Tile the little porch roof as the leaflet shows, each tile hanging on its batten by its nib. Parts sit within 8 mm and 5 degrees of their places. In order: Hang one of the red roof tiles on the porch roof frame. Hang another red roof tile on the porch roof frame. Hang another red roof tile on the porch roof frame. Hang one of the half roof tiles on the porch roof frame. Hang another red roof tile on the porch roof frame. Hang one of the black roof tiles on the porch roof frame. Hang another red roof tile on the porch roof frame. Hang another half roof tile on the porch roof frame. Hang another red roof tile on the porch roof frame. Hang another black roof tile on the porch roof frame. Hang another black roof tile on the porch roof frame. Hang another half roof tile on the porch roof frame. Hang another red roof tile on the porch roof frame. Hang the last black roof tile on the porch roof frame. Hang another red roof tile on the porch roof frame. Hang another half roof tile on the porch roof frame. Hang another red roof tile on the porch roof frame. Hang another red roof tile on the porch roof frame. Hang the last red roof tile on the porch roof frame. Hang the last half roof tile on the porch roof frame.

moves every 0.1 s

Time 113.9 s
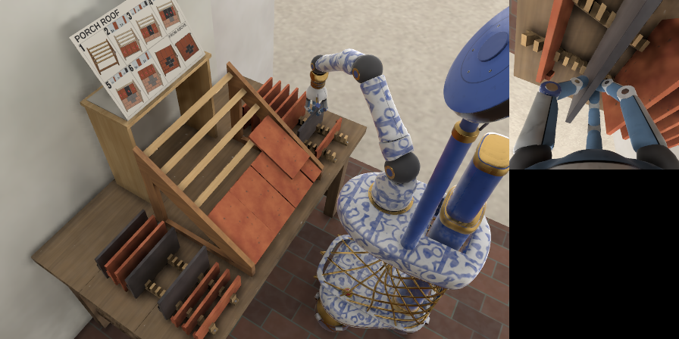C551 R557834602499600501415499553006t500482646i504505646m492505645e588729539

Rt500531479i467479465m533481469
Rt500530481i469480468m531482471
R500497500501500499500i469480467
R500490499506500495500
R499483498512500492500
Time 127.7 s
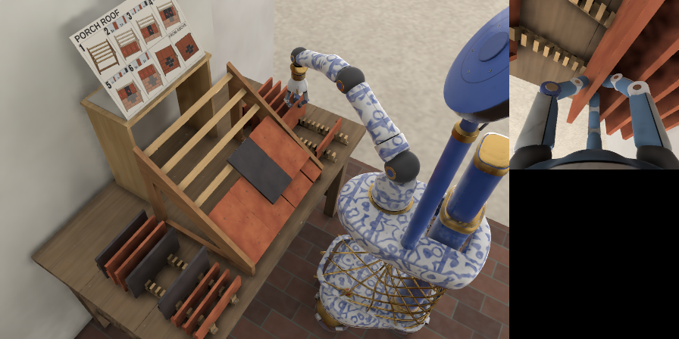C551 R538834614499600500415499553023t500482647i517510646m483510646e578747548

R500500500t500505500i496498500m504497500
Rt500500499i496497500m500499500
Ri496497500
Ri495497500m499500500
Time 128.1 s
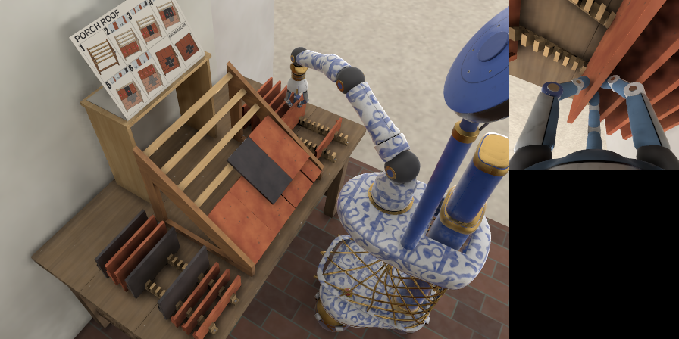C551 R538834614499600500415499553017t500483647i513508647m485509647e578747548

Rt500501500i495497500
Rt500501500i495496499
Ri494496499
Ri494495499
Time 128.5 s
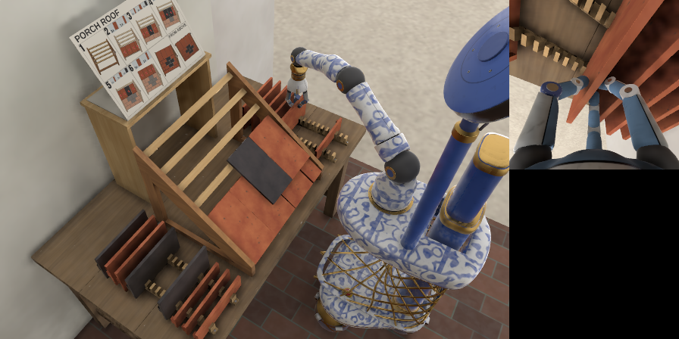C551 R538834614499600500415499553015t500482647i510507648m485509647e578747548

Ri496496499m501500500
Rt500513494i485490489m515491492
Rt500524486i473483475m528484479
Rt500531479i467478464m533481470
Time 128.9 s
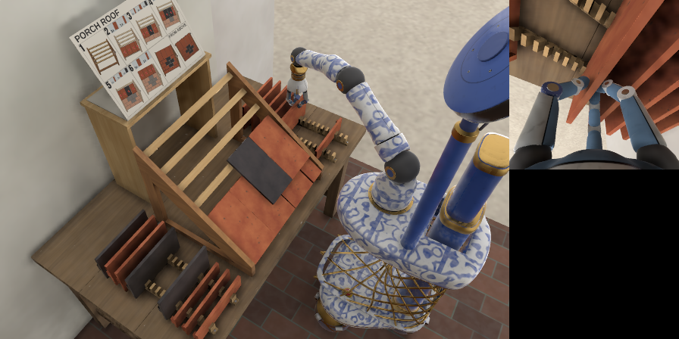C551 R538834614499600500415499553005t500484646i503505645m492506644e578747548

R500498500501500499500i471479469m529482474
R499490499507500495500
R499483498513500492500
R498480497516500490500
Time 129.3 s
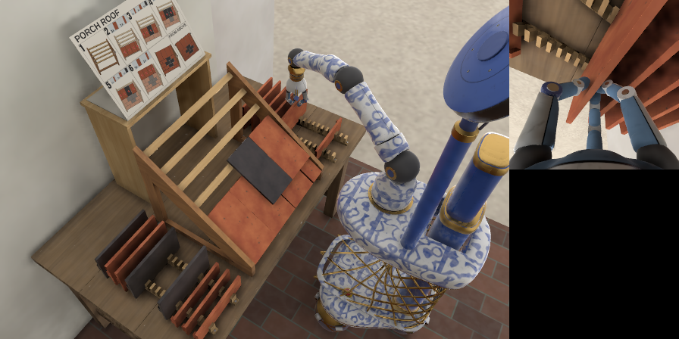C551 R538832615504600507415500553004t500485646i503505645m493506643e575743543

R499482497516500489500
R498483497516500489500
R499480497516500490500t500529481i470479468
R499472498513500492500
